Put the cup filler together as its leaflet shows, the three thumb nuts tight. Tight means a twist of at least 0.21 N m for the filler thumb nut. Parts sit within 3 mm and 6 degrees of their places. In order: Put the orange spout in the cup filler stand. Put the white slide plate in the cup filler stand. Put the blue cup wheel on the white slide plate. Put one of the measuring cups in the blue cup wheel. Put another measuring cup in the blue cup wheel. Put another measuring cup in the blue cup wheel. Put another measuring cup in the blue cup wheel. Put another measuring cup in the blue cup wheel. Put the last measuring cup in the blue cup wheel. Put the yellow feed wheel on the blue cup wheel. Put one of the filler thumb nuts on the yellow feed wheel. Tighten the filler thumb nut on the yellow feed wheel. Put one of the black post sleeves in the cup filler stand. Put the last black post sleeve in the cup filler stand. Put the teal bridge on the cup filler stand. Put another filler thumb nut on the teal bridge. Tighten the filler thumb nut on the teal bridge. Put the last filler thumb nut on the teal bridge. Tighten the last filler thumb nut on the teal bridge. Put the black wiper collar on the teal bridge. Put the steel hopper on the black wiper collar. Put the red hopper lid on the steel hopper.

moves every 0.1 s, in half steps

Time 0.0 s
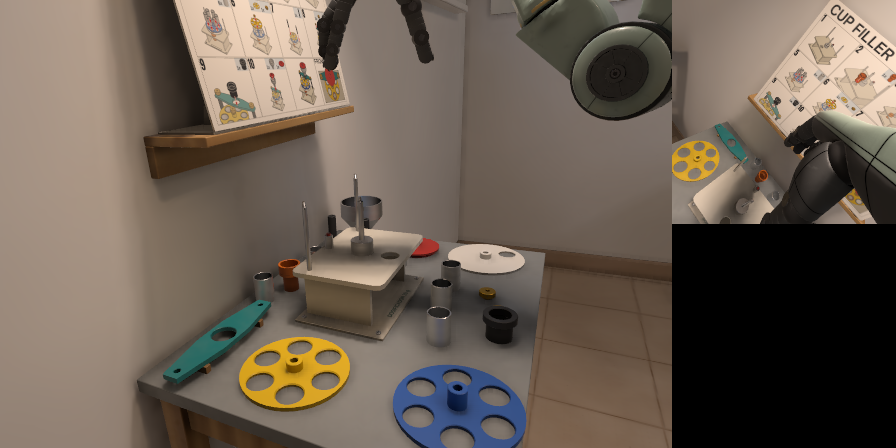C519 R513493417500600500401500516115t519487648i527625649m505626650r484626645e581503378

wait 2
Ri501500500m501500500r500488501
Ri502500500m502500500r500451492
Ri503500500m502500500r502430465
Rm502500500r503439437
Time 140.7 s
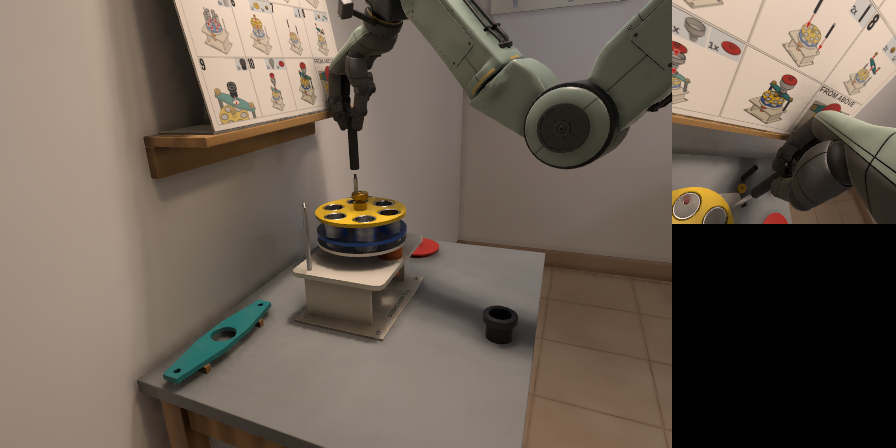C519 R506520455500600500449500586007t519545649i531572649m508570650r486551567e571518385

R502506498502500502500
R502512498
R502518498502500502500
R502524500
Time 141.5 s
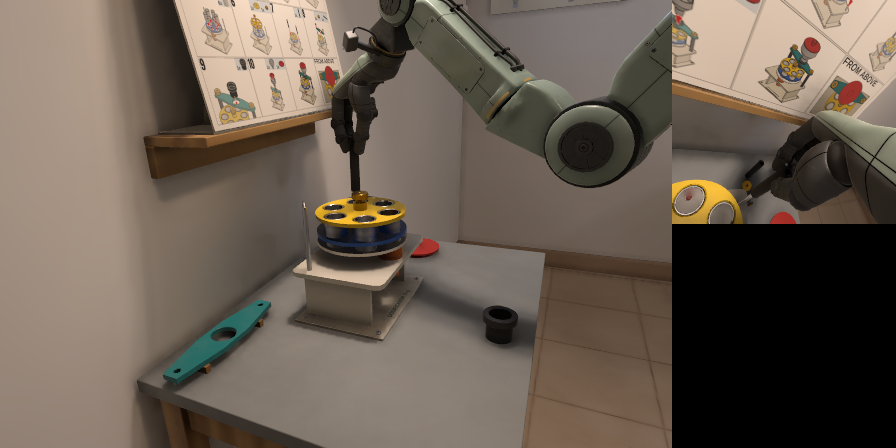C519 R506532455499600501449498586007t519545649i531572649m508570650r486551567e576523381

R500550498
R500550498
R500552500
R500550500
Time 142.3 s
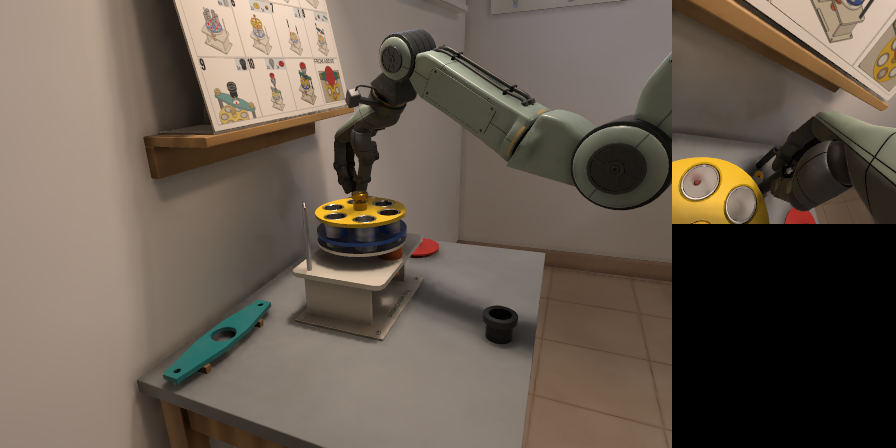C519 R506551455499600501449498586007t519544649i531571649m508570649r486551567e582528375

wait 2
Rt501513496i499493498m500495498
Rt500504499i499498499m500498499
Rt500499500i500501500m500501500
hold
R500500500i500501500m500501500
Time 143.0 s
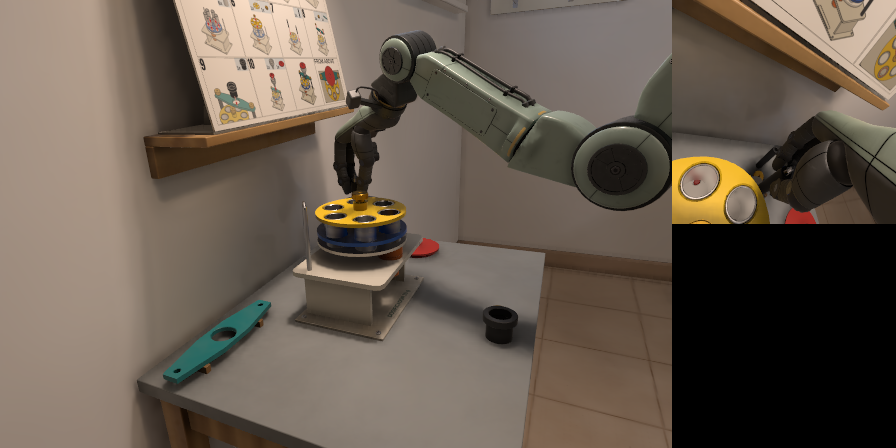C519 R506551455498600502449498586011t520542649i531573650m508571650r486551567e582528375

Rt500500499
Rt500497500i500503500m500503500
Rt500496500i500504500m500505500
Rm500504500
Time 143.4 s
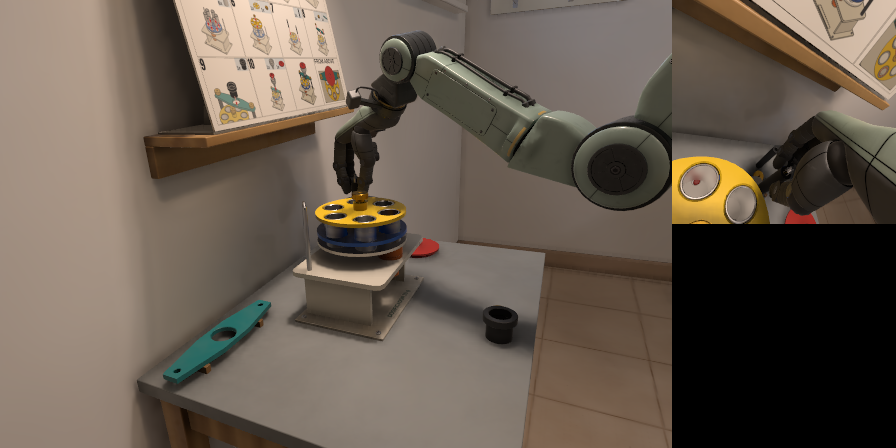C519 R506551455498600502449498586017t519539649i531576650m508575650r486551567e582528375

Rt500496500m500501500r500498505
R500496500t500498500i500499500r500499506
R500482500r500499506
R500468500i500498500r500499507
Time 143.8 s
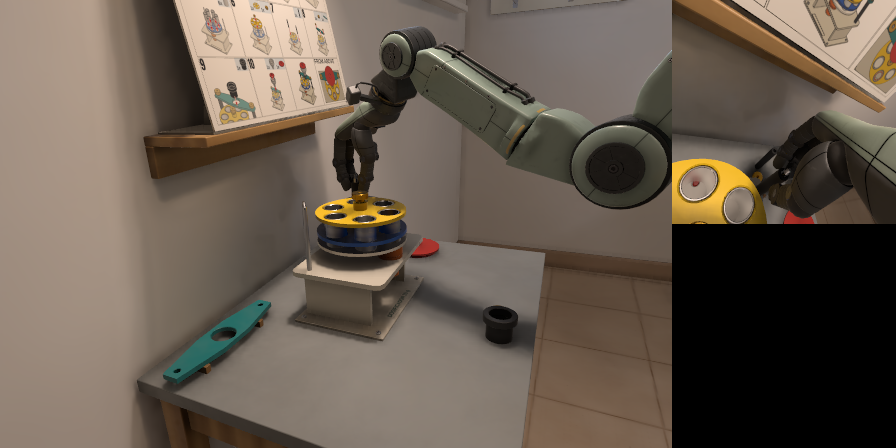C519 R506548455498600502449498586020t519537649i531576650m508575650r487550574e582528375

R500456500m500501500
R502452500r500499505
R511462508
R521480518500498500500t500498500i500502500m500502500
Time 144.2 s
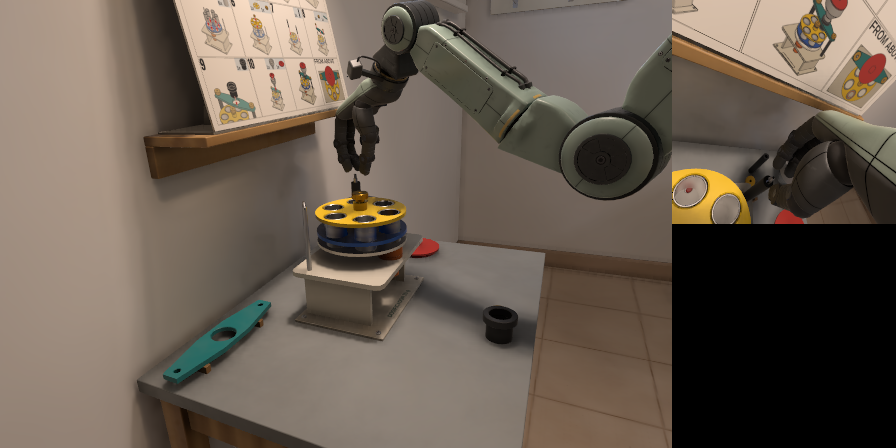C519 R508540456498600502449498586020t519537649i531575650m508576650r487549580e580526378

R525506529500496500500t500497500i500503500m500503500
R521528539500496500500m500502500
R507548548498494500500
R489558555498492500500
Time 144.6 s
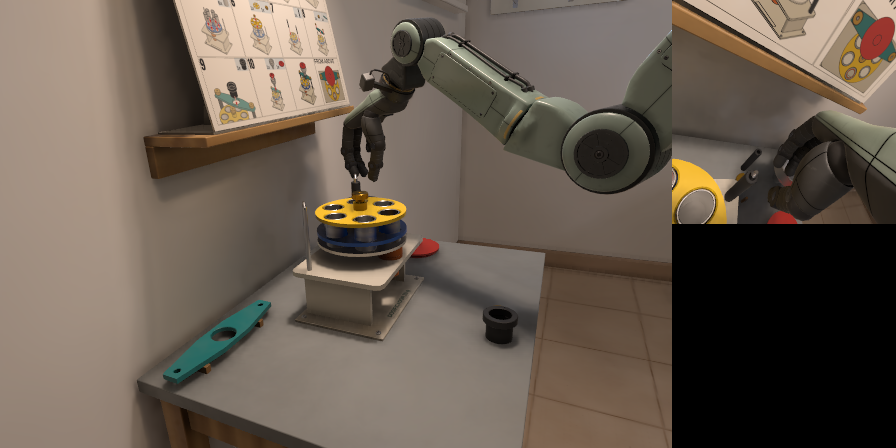C519 R511547466499600500445499584025t519534649i531578650m508578650r487549580e582525381

R467562555500494500500
R450562549500494500500
R440558539
R436554528502498500500
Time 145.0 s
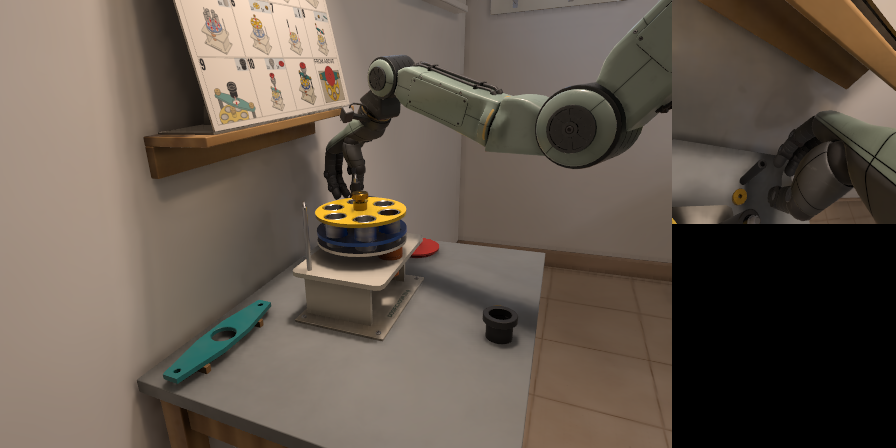C519 R500560476500600499442500582025t519534649i531578650m508578650r487549580e577519389

R444546518
R459532511502500500500
R477518504
R490506500502500500500
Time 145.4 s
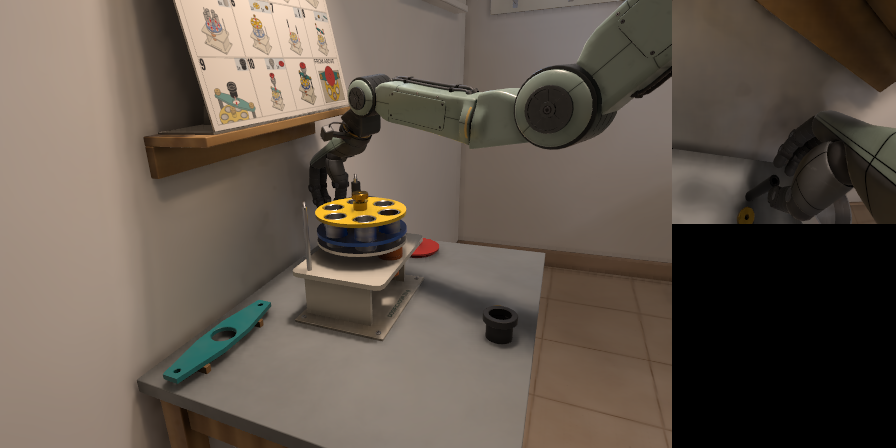C519 R492567478500600499442501581026t519534649i531578650m508578650r487549580e571513392

hold
hold
R500516500
R500530500t500503500i500499500m500499500
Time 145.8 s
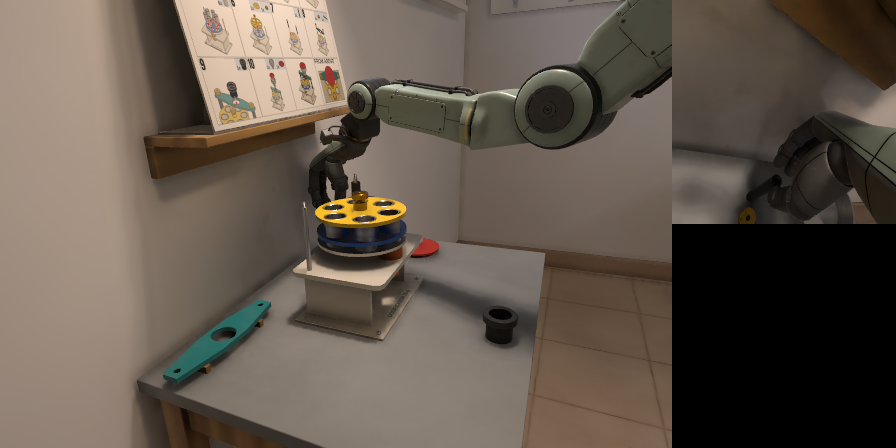C519 R492568478500600500442500581026t519534649i531578650m508578650r487549580e571513392

R502536500t500506500i500496500m500495500
R500530500
R500518498t500505500i500496500m500495500
R500504500t500505500i500496500m500495500
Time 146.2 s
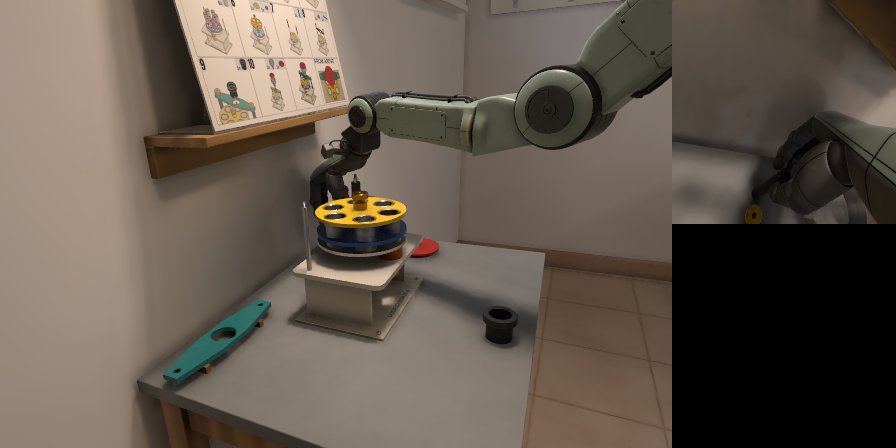C519 R492574478500600500442500581014t519540649i531574650m508573650r487549580e571513392

Rt500505500i500496500m500495500
Rt500505500i500496500m500495500
Rt500500499i499495500m500501499
Rt500506498i499499499m500498498
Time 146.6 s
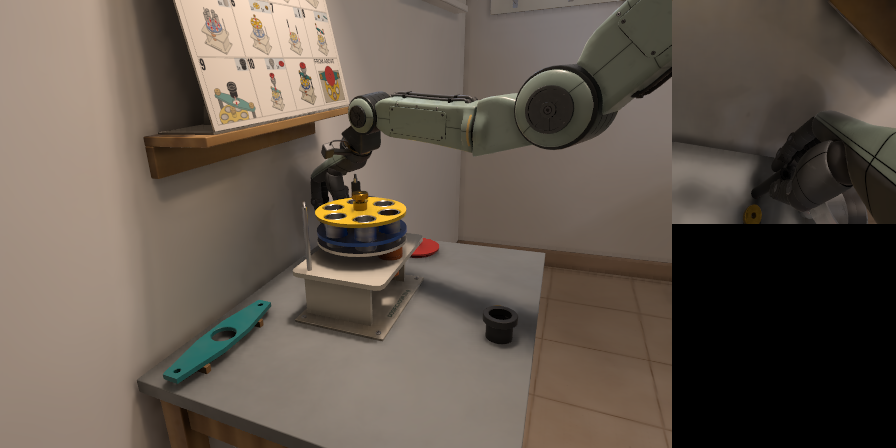C519 R492574478500600500442500581011t519541649i531570650m508571650r487549580e571513392

Rt501513495i499496498m500495497r500500497
Rt502515496m500493498r500500496
Ri499495498
Ri499494498r500500497
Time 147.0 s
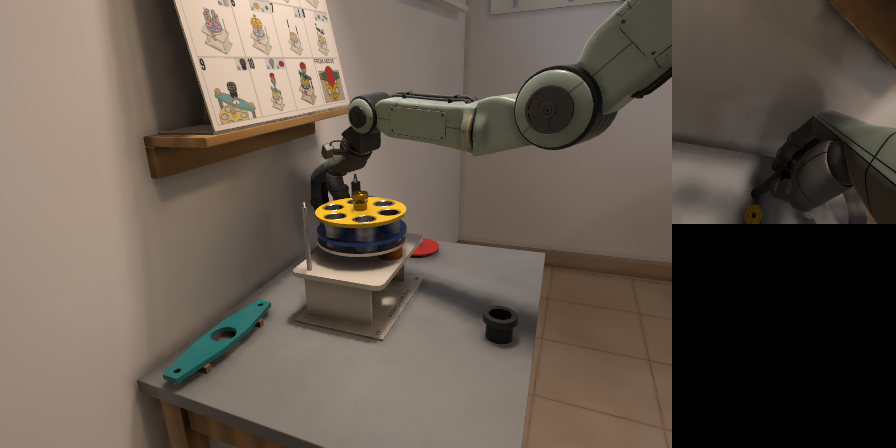C519 R492574478500600500442500581008t520544649i531572650m508570650r487549576e571513392

Rt500511496r500500497
Rr500500497
R500498500r500501497
R500482500r500501497
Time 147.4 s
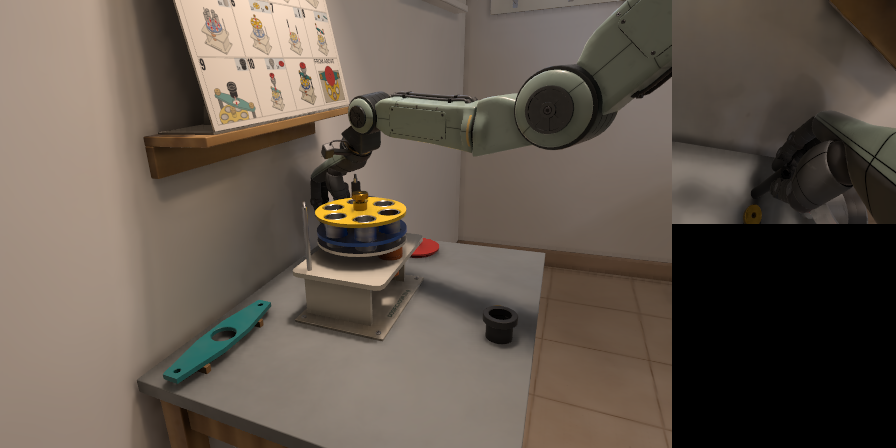C519 R492574478500600500442500581008t520544648i531571650m508570650r487549573e571513392

R500466498
R507452497t501512496r500501497
R518446493
R538444485500498500500t501513496i498493498m499493497r500501497
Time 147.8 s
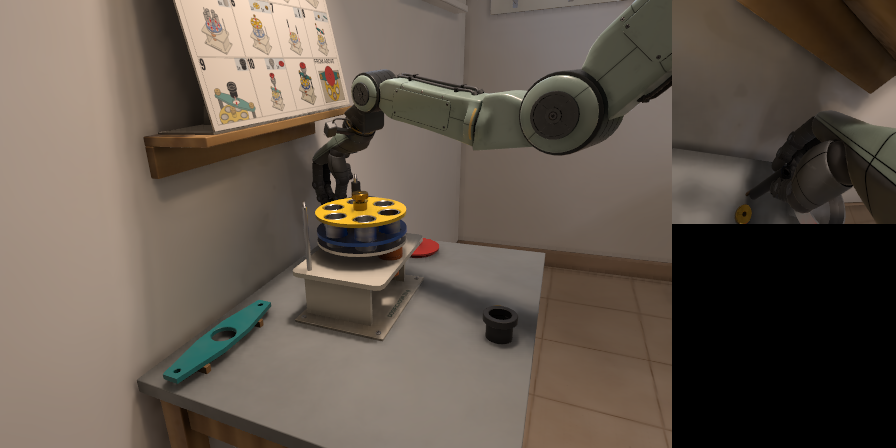C519 R495563477500600501442499581008t520544648i531571650m508570650r487550569e572514391

R556450476t501515495r500501498
R565448468500498500500t501517494i498491497m499492496
R567446460
R558438452t501516495
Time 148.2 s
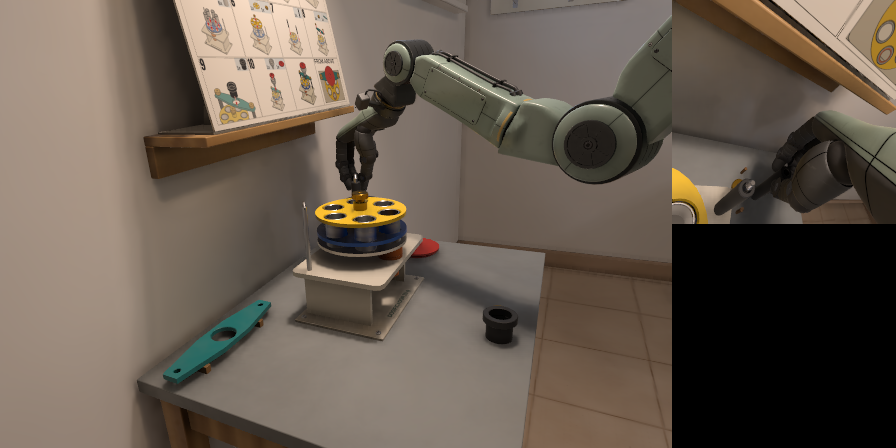C519 R509551469499600502441498581007t520544648i531571650m507569649r487551567e581523385

R547428446498502498500
R532420441498504498500
R516418436498504498500
R498424435499504496500
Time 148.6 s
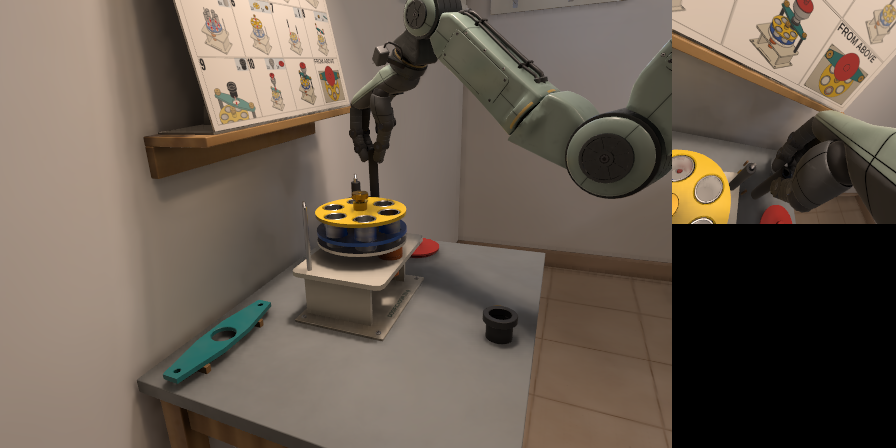C519 R515534456499600502443498582007t520544648i531571650m507569649r487551567e583526380

R483430431499504496500
R463440428496504497500
R450450423496504499500
R440458419498504500500
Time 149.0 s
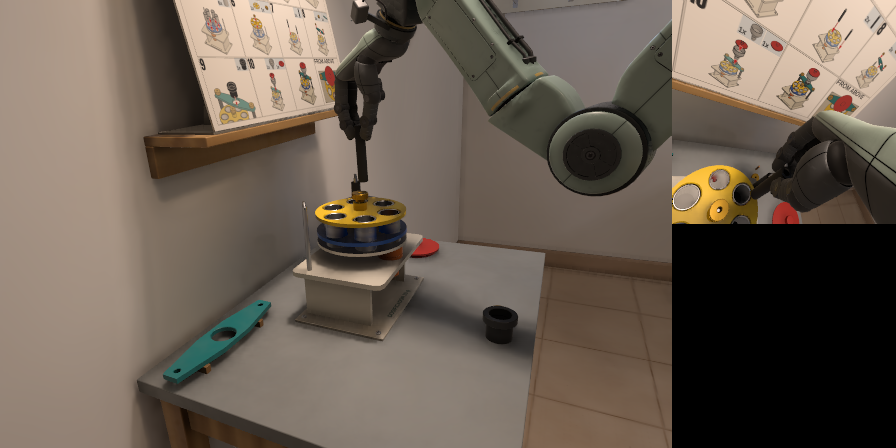C519 R507521440500600501446499584007t520544648i531571650m507569649r487551567e575524377

R436468419
R434478418498504500500
R434486418
R437496423498502500500
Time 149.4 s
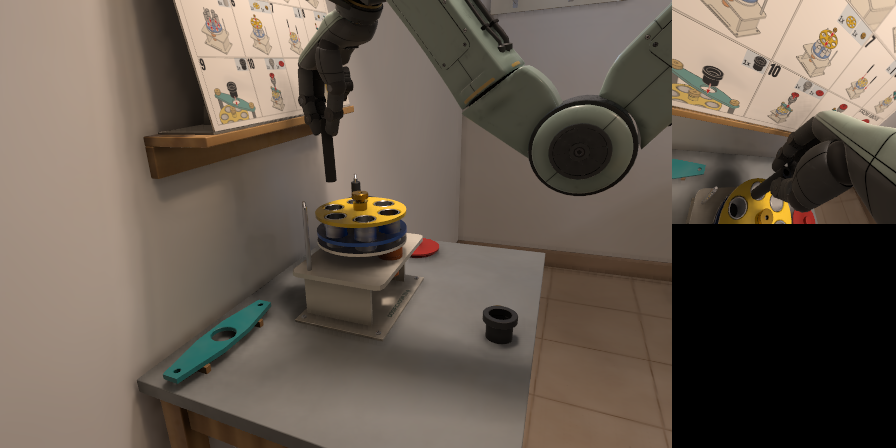C519 R492517422500600501448500586007t520544648i531571650m507569649r487551567e565521370

R442504430498502500500
R455512447
R470516466
R485510483t500515495m500494497
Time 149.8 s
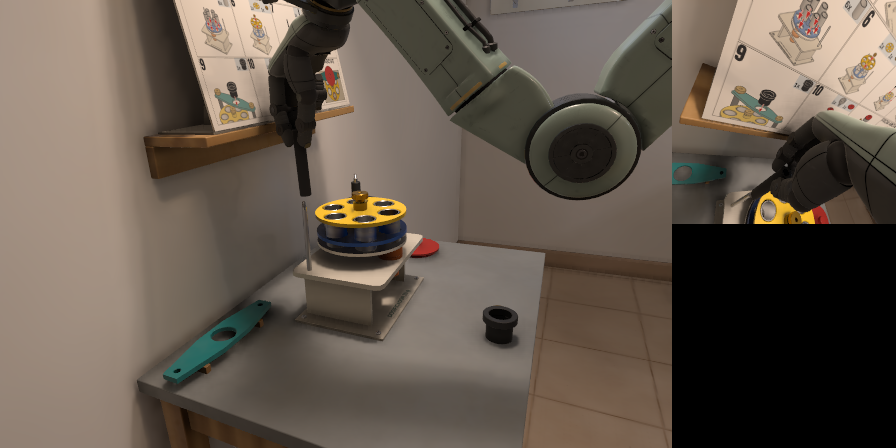C519 R483519412501600500449500586007t520544648i531571650m507569649r487551567e560520363

Rt499511497i499493498m500495499
R502500500500500502500
Ri499494498m500495498
hold
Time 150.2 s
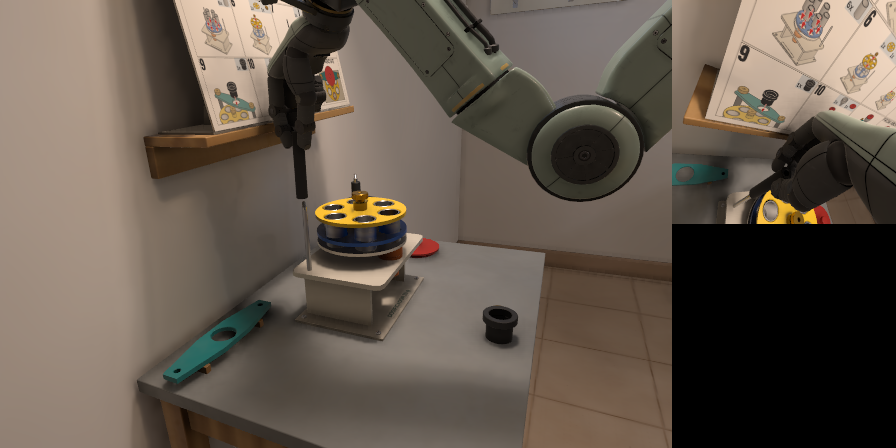C519 R483520412500600500449500586008t518544649i531571650m508570650r487551567e561521363

hold
R500500500502500500500
R500502500504500501500
hold
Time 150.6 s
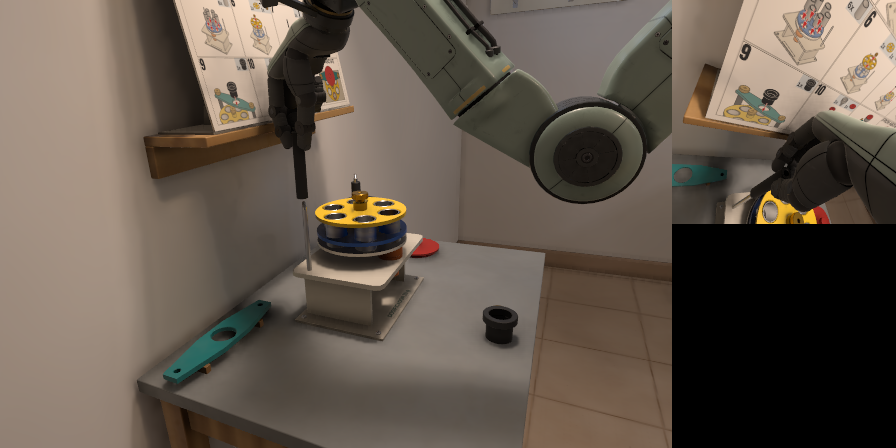C519 R483520412500600501449499586008t518544649i531571650m508570650r487551567e561521362

R500500498504500501500
hold
R500500498502500500500
R500502498502500500500
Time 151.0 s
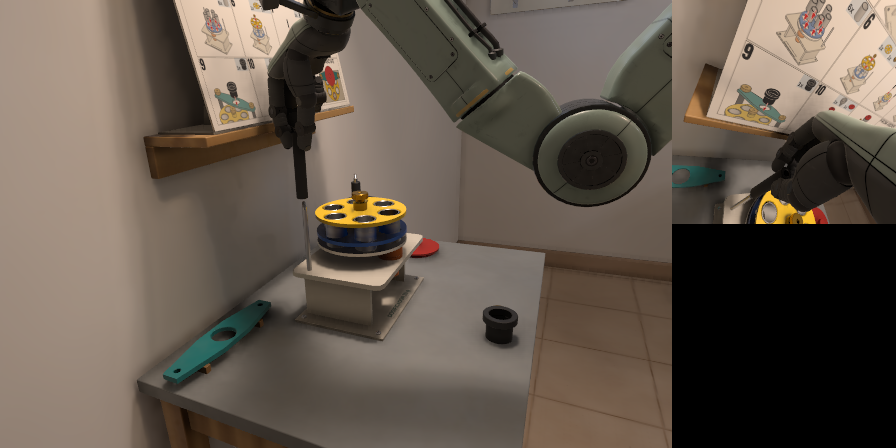C519 R483520411499600504449497586008t518544649i531571650m508570650r487551567e562522362

R500506498502500500500
R500508500502500500500
R500510500t502512496
R500512500
